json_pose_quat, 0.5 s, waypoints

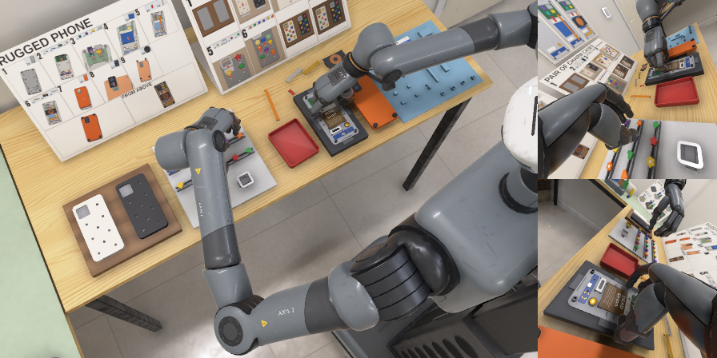R 498 -54 37, 0 0 -100, 31 95 0, 32, tips 17 13 110, 27 80 112, 6 44 74, -13 40 66. L 560 211 104, 4 -18 -98, -49 86 -17, 21, tips 17 -28 123, 25 -66 125, 6 -65 125, -14 -66 121. Base. Camera 62 438 1147, 32 -21 -93, -61 -79 -3
{"right": {"position": [0.498, -0.054, 0.037], "rotation": [0.000, -0.154, -0.988, 0.002], "gripper": 0.032, "thumb": [0.017, 0.013, 0.110], "index": [0.027, 0.080, 0.112], "middle": [0.006, 0.044, 0.074], "ring": [-0.013, 0.040, 0.066]}, "left": {"position": [0.560, 0.211, 0.104], "rotation": [0.006, 0.251, -0.964, 0.091], "gripper": 0.021, "thumb": [0.017, -0.028, 0.123], "index": [0.025, -0.066, 0.125], "middle": [0.006, -0.065, 0.125], "ring": [-0.014, -0.066, 0.121]}, "base": [0.000, 0.000, 0.000]}

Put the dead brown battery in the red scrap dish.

{"right": {"position": [0.498, -0.053, 0.021], "rotation": [0.004, -0.156, -0.988, 0.003]}, "left": {"gripper": 0.020, "thumb": [0.017, -0.029, 0.123], "ring": [-0.015, -0.066, 0.121]}}
